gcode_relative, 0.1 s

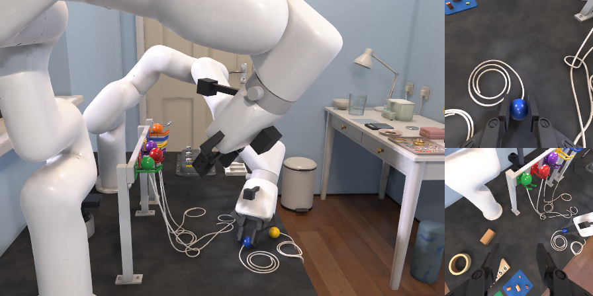R 343 -373 338, -44 44 -79, 71 70 0, 56. L 467 -111 33, -36 -59 -73, -85 52 0, 28. Camera 264 -987 547, 14 95 -29, 99 -14 2

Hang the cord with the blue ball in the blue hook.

T2 G91 G1 X1.1 Y1.7 Z4.1 A0.0 B0.0 C0.0 S18.3
